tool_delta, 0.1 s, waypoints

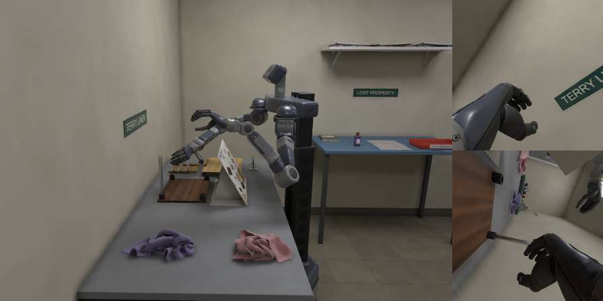R -296 537 1854, -84 36 -41, 36 -21 -91, 37, tips 15 21 125, 21 73 126, 4 73 125, -13 73 121, -28 76 110. L -140 263 1551, -92 38 -15, 37 93 6, 34, tips 15 -22 124, 21 -71 126, 4 -71 125, -12 -72 122, -27 -74 109. Base. Camera 1508, 0 24 97, 100 0 0

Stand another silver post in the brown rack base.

R485422468512507526501t500500500m500499500l500500500 L499500500500500500499t500500500i500500500m500500500r500500500l500500500 B499500500
